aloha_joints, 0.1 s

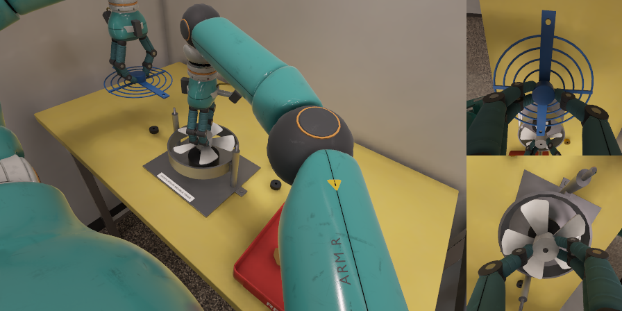R joints 140 -3 -72 41 100 -97 -132, 444 243 111, 0 0 -100, -89 -46 0, 31, tips 0 -24 145, 12 23 146, -12 25 146. L joints 11 113 35 90 -69 104 18, 436 475 182, 1 0 -100, 100 2 1, 26, tips 0 22 145, 12 -20 146, -12 -21 146. Torso joints 349. Base. Camera 111 -101 488, 58 44 -68, 65 -76 7
[0.196, 1.976, 0.619, 1.579, -1.197, 1.811, 0.309, 0.21, 0.000, 0.022, 0.145, 0.012, -0.020, 0.146, -0.012, -0.021, 0.146, 2.440, -0.051, -1.252, 0.720, 1.742, -1.700, -2.303, 0.24, 0.000, -0.024, 0.145, 0.012, 0.023, 0.146, -0.012, 0.025, 0.146, 0.349, 0.000, 0.000, 0.000]

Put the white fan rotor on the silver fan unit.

[0.196, 1.976, 0.619, 1.579, -1.197, 1.812, 0.309, 0.09, 0.000, 0.005, 0.139, 0.012, -0.006, 0.141, -0.012, -0.006, 0.141, 2.429, -0.049, -1.255, 0.733, 1.736, -1.692, -2.296, 0.13, 0.000, -0.003, 0.137, 0.012, 0.008, 0.141, -0.012, 0.008, 0.141, 0.349, 0.000, 0.000, 0.000]
